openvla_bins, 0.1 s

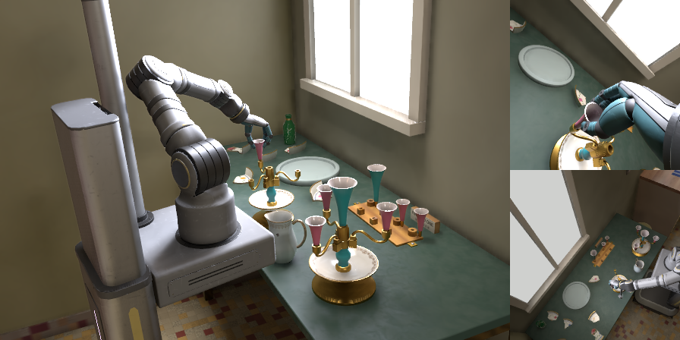R 12 -79 1605, 9 88 46, 96 -20 20, 18, tips 12 23 104, 20 53 105, 5 53 105. Base. Camera 761, -7 -92 -38

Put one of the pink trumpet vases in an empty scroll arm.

128 128 128 128 128 128 9 128 128 128 128 128 128 128 128 128 128 128 128
